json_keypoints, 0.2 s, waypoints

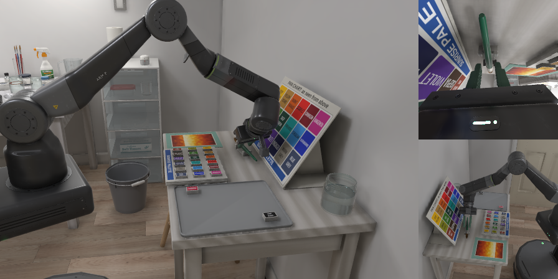R 694 -126 837, 25 67 -70, -96 26 -10, 26. Base. Camera 2 -936 1292, 51 77 -39, 83 -55 2
{"arm": {"points": [664.1, -206.1, 921.8, 716.7, -132.2, 839.9, 672.2, -120.4, 835.1]}, "base": [0.0, 0.0, 0.000]}

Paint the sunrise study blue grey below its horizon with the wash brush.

{"arm": {"points": [664.0, -206.4, 908.8, 716.7, -132.6, 826.9, 672.2, -120.7, 822.1]}, "base": [-0.2, 0.1, 0.000]}
